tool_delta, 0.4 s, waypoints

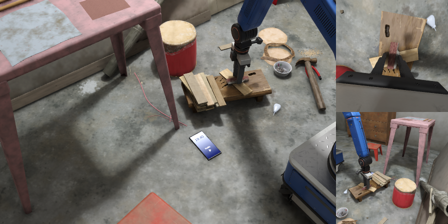R 306 1453 1475, 0 100 -1, 22 -1 -98, 42. Camera 1556, -1 75 66, 100 1 0

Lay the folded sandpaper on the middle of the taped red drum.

R500500500500500500494
